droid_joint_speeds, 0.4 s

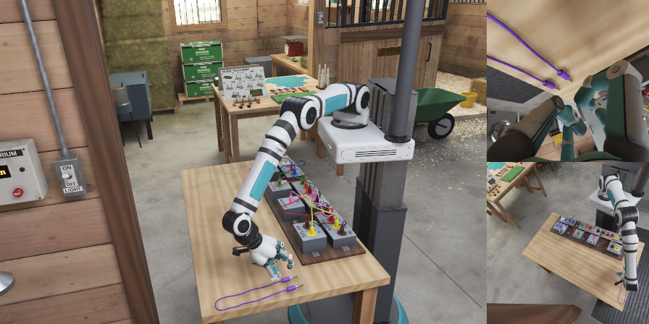R joints -46 78 57 16 74 -159, 397 443 56, -52 -15 -84, -81 -24 54, 49, tips 0 28 100, 26 -8 108, 20 28 147, -21 28 146, -26 -8 108. Torso joints 882. Base. Camera 495 1393 891, 0 -91 -42, -100 2 -5

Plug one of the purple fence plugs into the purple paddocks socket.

[-0.01, 0.12, -0.12, -0.01, 0.01, -0.01, 0.69, 0.000, 0.000, 0.000, 0.000, 0.000, 0.000, 0.000, 0.000, 0.000, 0.000, 0.000, 0.000, 0.000, 0.000, 0.000, 0.000, 0.000, 0.000, 0.000]
